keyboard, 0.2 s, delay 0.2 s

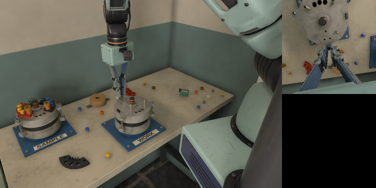R -78 387 661, 0 100 0, -73 0 -68, 10. Base. Camera 513, 0 52 86, 100 0 0

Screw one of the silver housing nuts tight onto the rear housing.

> r1 e2 x10
